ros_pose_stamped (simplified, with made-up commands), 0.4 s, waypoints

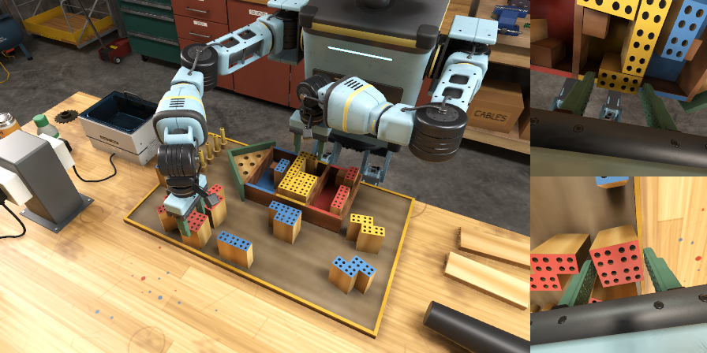R 622 -235 91, 0 0 -100, 100 8 0, 64. L 274 -64 114, -1 -1 -100, 1 -100 1, 61. Base. Camera 1028 187 800, -63 -33 -71, -45 89 -2
right_pose: {position: {x: 0.6223, y: -0.2349, z: 0.0911}, orientation: {x: -0.678, y: -0.735, z: -0.001, w: 0.001}}
right_gripper: {position: 0.0636}
left_pose: {position: {x: 0.2740, y: -0.0641, z: 0.1141}, orientation: {x: 1.000, y: 0.003, z: -0.006, w: 0.003}}
left_gripper: {position: 0.0606}
base: {forward: 0.0000, left: 0.0000, turn_left: 0.000}

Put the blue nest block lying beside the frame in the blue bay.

right_pose: {position: {x: 0.6223, y: -0.2349, z: 0.0911}, orientation: {x: -0.678, y: -0.735, z: 0.000, w: 0.000}}
left_pose: {position: {x: 0.3246, y: -0.0594, z: 0.1305}, orientation: {x: 0.984, y: 0.176, z: -0.005, w: 0.005}}
left_gripper: {position: 0.0686}
